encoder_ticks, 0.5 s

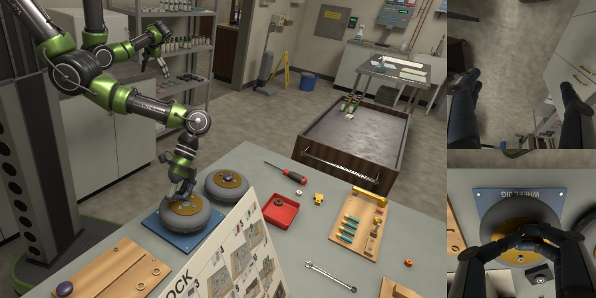R joints -9 29 51 -36 -96 -65, 603 -205 74, 1 1 -100, 26 97 1, 0, tips 0 -8 128, 12 10 132, -12 1 127. L joints 63 -8 118 -43 -111 -86, 166 550 193, 4 13 -99, -98 17 -1, 126, tips 0 75 145, 12 -74 147, -12 -74 147. Torso joints 845. Base. Camera 817 -837 648, -14 85 -50, 97 23 12
1950,2372,2634,1640,954,1310,0,0,-8,128,12,10,132,-12,1,127,2765,1962,3394,1562,790,1073,126,0,75,145,12,-74,147,-12,-74,147,845,0,0,2048

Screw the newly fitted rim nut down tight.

2038,2503,2405,2057,795,2058,0,0,2,122,12,-3,124,-12,-1,126,2765,1961,3396,1562,790,1072,126,0,75,145,12,-74,147,-12,-74,147,845,0,0,2048
